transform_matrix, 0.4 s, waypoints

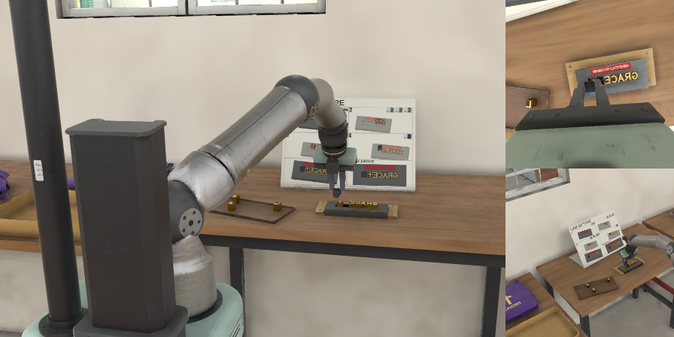R 786 -197 80, 39 -3 -92, -9 -100 -1, 19. Base. Camera -883 -385 608, 93 24 -27, 24 -97 -3
matrix: 0.916 -0.086 0.391 0.786 -0.082 -0.996 -0.026 -0.197 0.392 -0.008 -0.920 0.080; gripper: 0.019
base: 0.000 0.000 0.000

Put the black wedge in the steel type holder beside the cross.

matrix: 0.914 -0.001 0.405 0.791 -0.002 -1.000 0.001 -0.185 0.405 -0.002 -0.914 0.066; gripper: 0.000
